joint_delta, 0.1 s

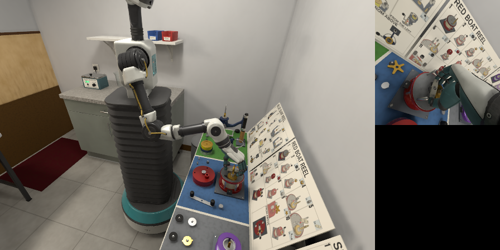R joints 14 17 91 1 -71 15, 514 -386 112, -2 -11 -99, 96 -28 1, 48, tips 15 14 125, 21 79 126, 4 75 126, -12 71 122, -28 73 109. Torso joints 425. Base. Camera 334 -1015 712, -6 86 -51, 100 8 2

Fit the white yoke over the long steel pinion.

R498498494498507501497t500501500i500498500m500500500r500500500l500501500 B500500500
